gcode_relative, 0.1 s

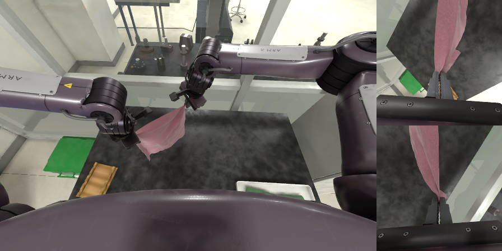R 542 4 1132, 28 20 -94, 76 55 34, 3. L 382 225 1131, 27 20 -94, -77 -55 -34, 2. Base. Head 0 58. Camera 126 1 1622, 53 0 -85, 0 -100 0

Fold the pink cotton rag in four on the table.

T1 G91 G1 X0.5 Y0.5 Z-0.1 A0.0 B0.0 C0.0 S5.1
T2 G91 G1 X0.0 Y0.3 Z0.3 A0.0 B0.0 C0.0 S0.2
